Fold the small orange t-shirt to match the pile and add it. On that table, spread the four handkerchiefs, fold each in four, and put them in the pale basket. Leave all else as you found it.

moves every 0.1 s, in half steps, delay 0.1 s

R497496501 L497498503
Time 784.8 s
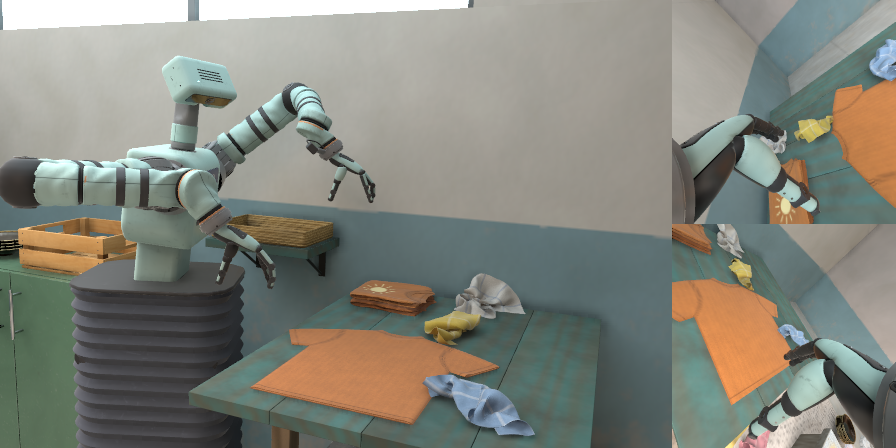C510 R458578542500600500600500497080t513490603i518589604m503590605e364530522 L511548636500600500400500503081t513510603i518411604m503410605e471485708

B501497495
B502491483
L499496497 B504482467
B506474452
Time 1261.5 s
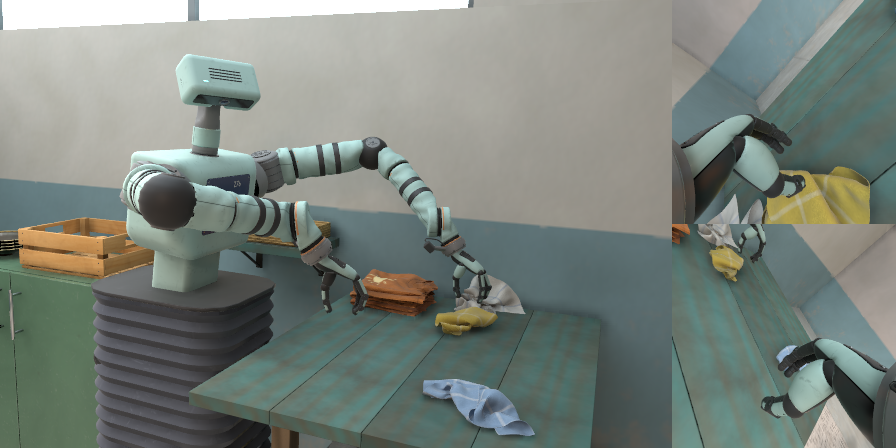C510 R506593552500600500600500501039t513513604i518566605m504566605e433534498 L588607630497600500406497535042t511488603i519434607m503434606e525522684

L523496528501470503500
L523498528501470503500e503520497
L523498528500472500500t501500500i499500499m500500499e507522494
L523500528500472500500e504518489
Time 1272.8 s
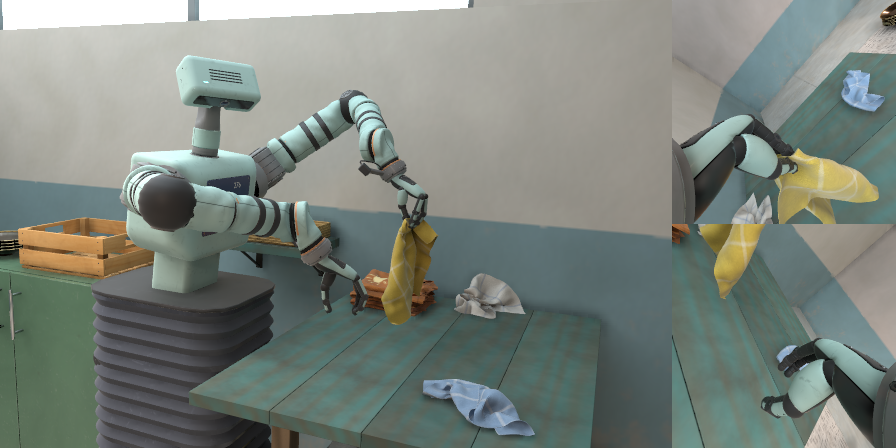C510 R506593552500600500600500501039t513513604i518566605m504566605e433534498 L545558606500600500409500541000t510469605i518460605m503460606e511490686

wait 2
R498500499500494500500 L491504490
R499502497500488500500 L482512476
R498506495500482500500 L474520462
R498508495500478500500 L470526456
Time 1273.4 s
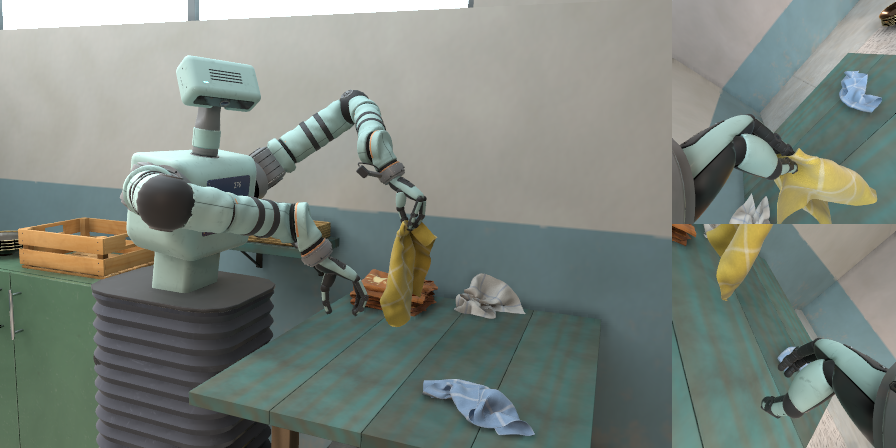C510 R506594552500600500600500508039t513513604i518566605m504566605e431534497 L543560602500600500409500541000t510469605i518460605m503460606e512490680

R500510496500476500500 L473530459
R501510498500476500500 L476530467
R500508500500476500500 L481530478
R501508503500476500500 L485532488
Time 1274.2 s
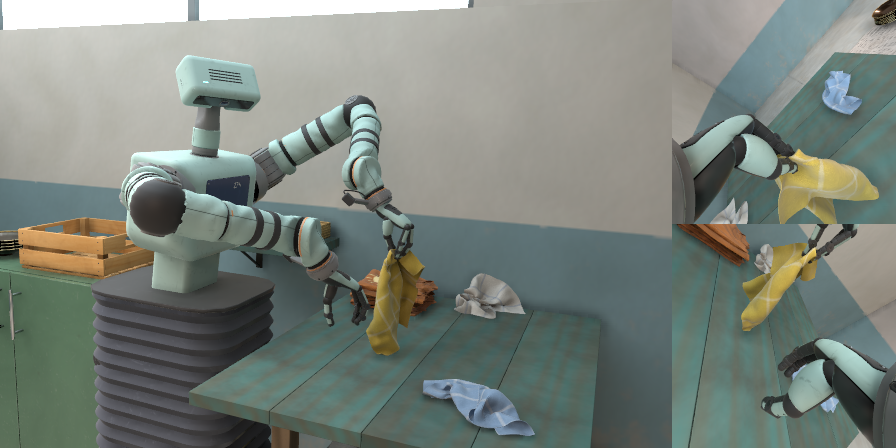C510 R507599551500600500590500543039t513513604i518566605m504566605e431535497 L537575593500600500409500541000t510469605i518460605m503460606e515496668

R510508519500478500500 L509536527
R511506521500478500500 L510536530
R512508524500478500500 L511536532
R513508522500480500500 L511534532
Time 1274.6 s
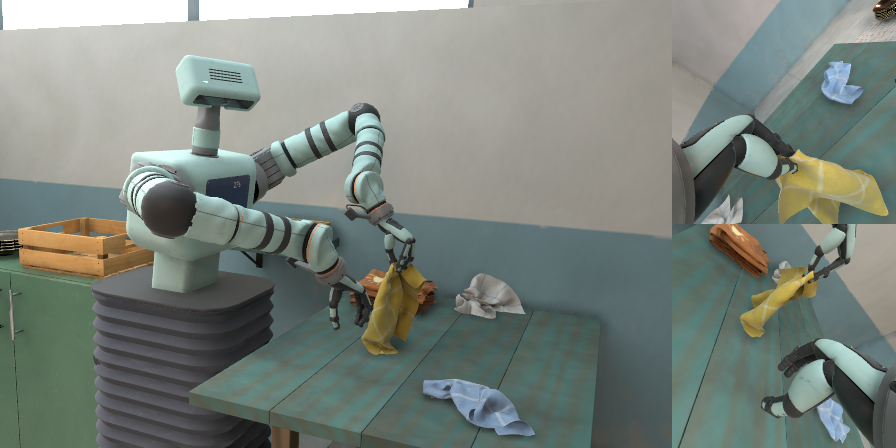C510 R510602555500600500582500558039t513513604i518566605m504566605e436538499 L539584598500600500409500541000t510469605i518461605m503460606e518501672

R511506521500480500500 L510532530
R509506521501480498500 L510530530
R510508519499482497500 L512530530
R510508519498484499500 L512530530
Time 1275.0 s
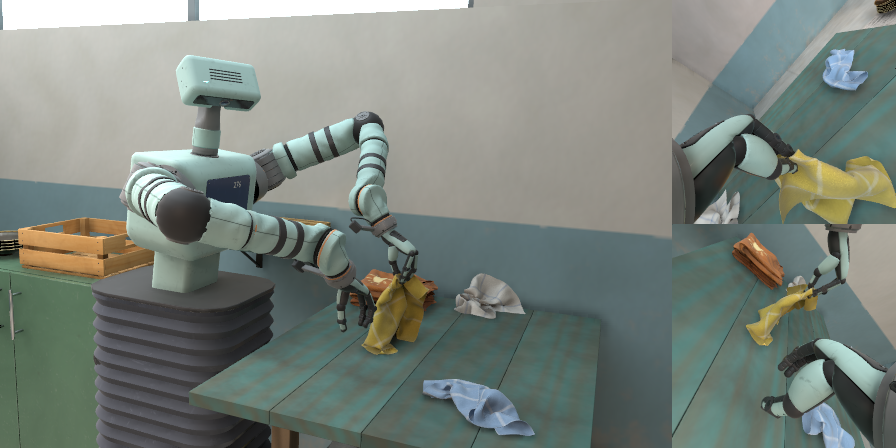C510 R513604559500600500572500570039t513513604i518566605m504566605e440541501 L542592605500600500409500541000t510469605i518461605m503460606e521506677

R511508521500484500500 L512530530e507518516
R511508521500484500500 L511528532
R511508521500484500500 L513526533
R510506523500482500500 L513526533
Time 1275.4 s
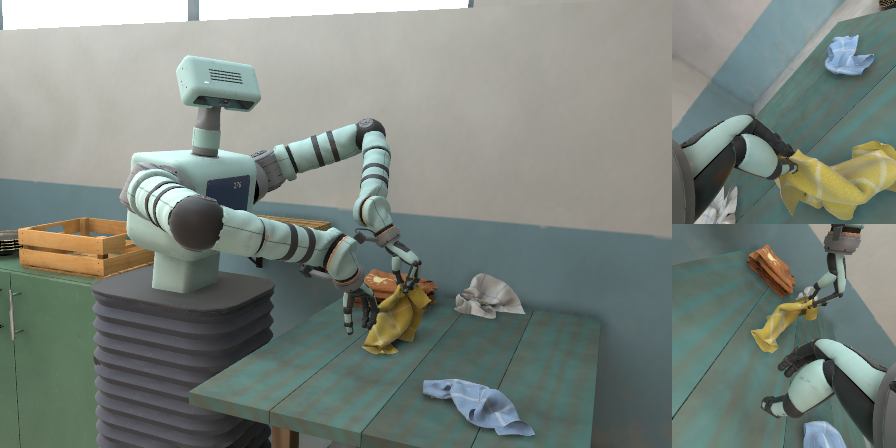C510 R515607564500600500562500578039t513513604i518566605m504566605e445544504 L545599611500600500409500541000t510469605i518461605m503460606e522511681

R510506523500482500500 L512524535
R511508521500484500500 L512524535
R508506518500488500500 L511518528
R504502512501490498500 L507512520
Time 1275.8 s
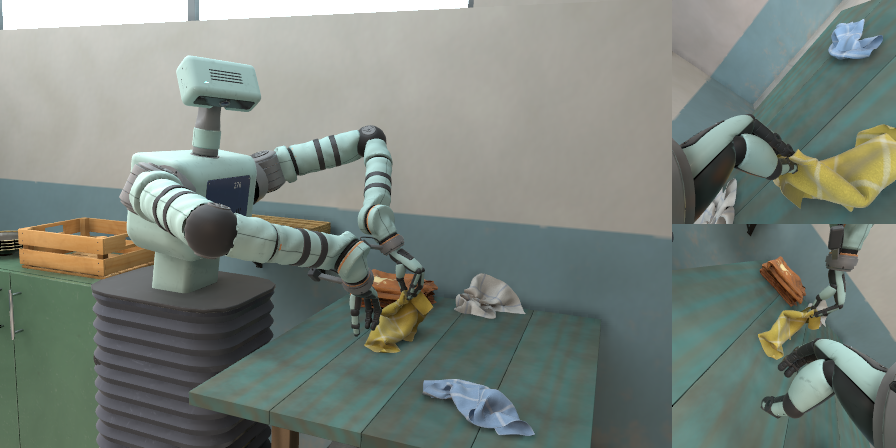C510 R518609568499600500551500586039t513513604i518566605m504566605e450548508 L548605619500600500409500541000t510469605i518461605m503460606e523515687

R502500507 L502504511
hold
hold
hold
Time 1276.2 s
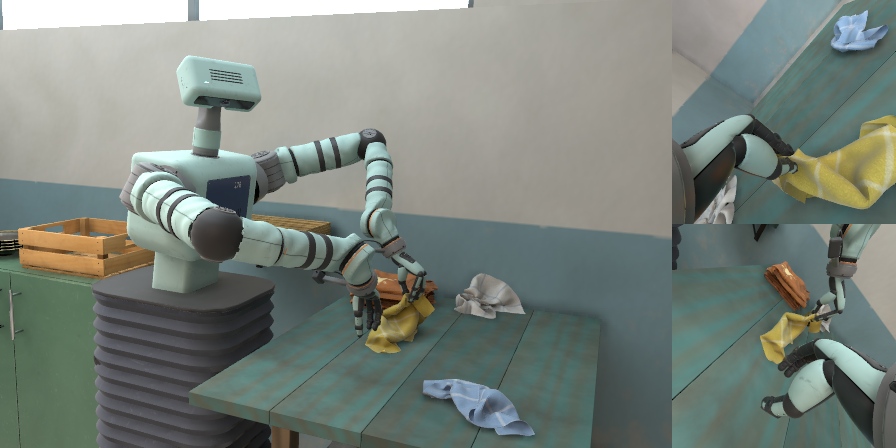C510 R519609570500600500549500587039t513513604i518566605m504566605e451548508 L549607620500600500409500541000t510469605i518461605m503460606e523516688

hold
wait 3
R503500514500498500500i500499500
R510506530t500509499i500494499m500498500
R519512544500496500500t500502500i500498500
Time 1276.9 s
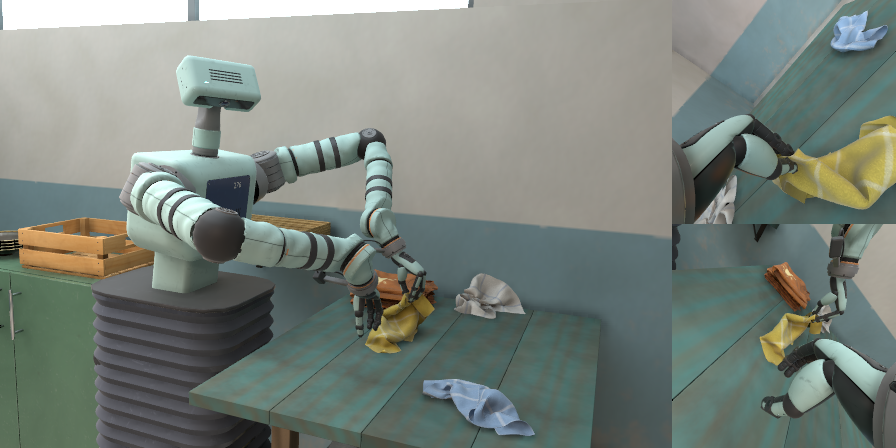C510 R520610573500600500548500588036t513515604i518564605m504565605e453549511 L549607620500600500409500541000t510469605i518461605m503460606e523516688

R524514554501496498500t500506499i500496499m500498500e540514541
R523514556503496499500t501516497i500490498m500494499e537514542
R520516553503494499500t500501500i500499500m500500501
R516516543501494496500t500494501i500504501m500500501
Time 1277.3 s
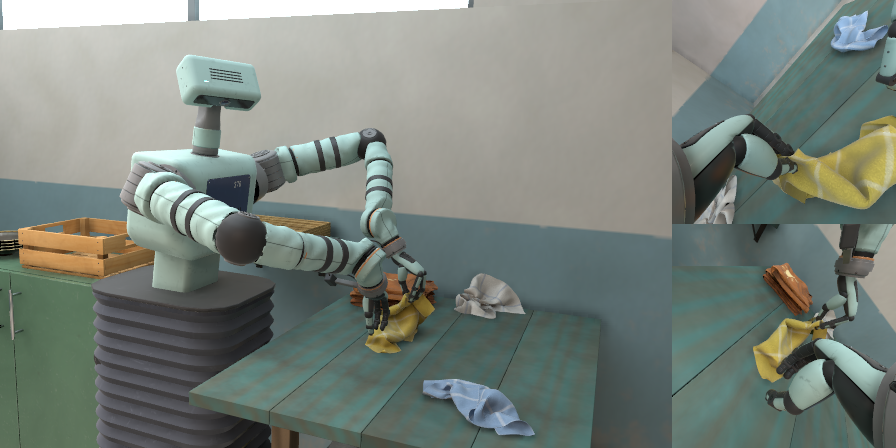C510 R526615585500600502544499590020t513526603i518556604m504561605e461553520 L549607621500600500409500541000t510469605i518461605m503460606e523515688

R513514533501496496500
R507516522501496498500
R501516513501496498500
R501516509
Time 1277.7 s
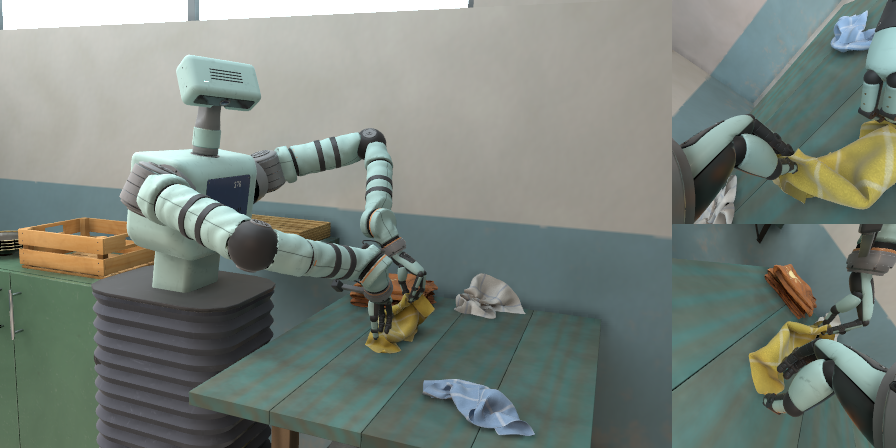C510 R528619590501600502541497591033t513517604i518562605m504562605e464557524 L549607621500600500409500541000t510469605i518461605m503460606e523515688

R500516504
R499516504
R499516502
R499514502
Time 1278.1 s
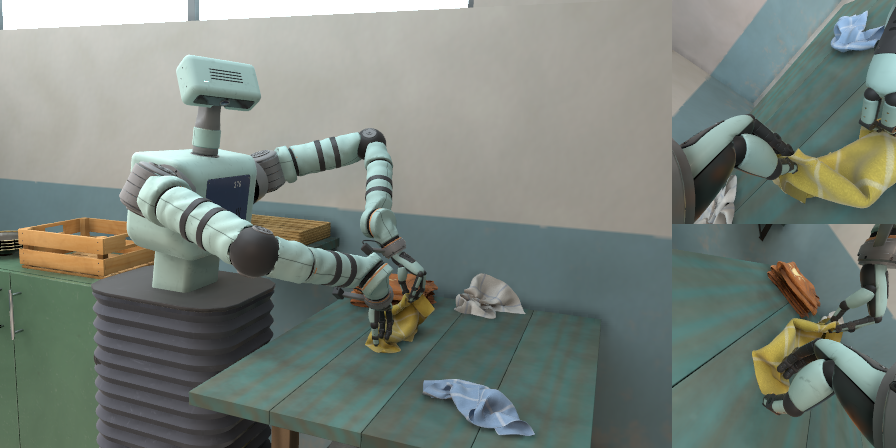C510 R529623591501600503541497591033t513517604i518562605m504562605e464560526 L549607621500600500409500541000t510469605i518461605m503460606e523515688

R499514504
R499516504
R497516501
R498510499
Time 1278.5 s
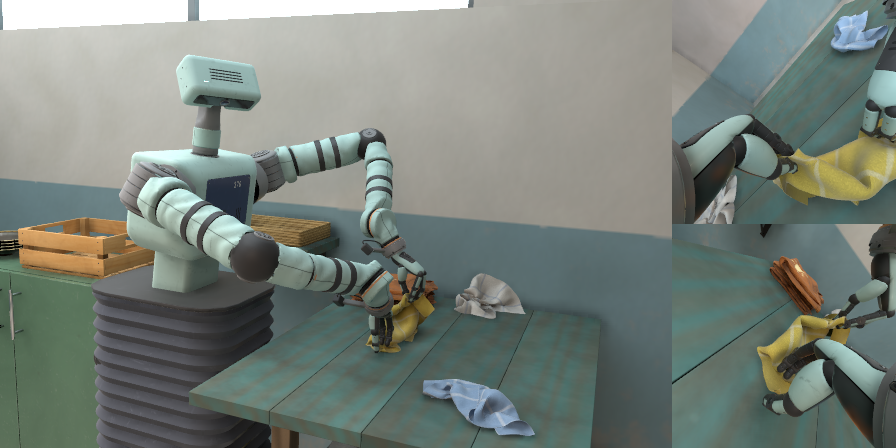C510 R529627592502600503541497591033t513517604i518562605m504562605e464563528 L549607621500600500409500541000t510469605i518461605m503460606e523515688

R498506499
hold
R496502500
hold
